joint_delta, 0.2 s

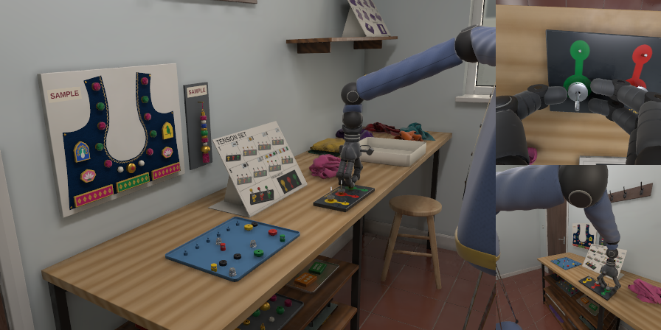R joints 101 64 -124 87 -66 6 22, 730 -636 32, 0 0 -100, -3 100 0, 30, tips 0 -27 158, 15 25 160, -15 25 161. Torso joints 726. Camera 3 915 581, 61 -75 -26, -78 -62 -4

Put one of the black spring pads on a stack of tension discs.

R513505506506483502499501t500500500i500500500m500500500
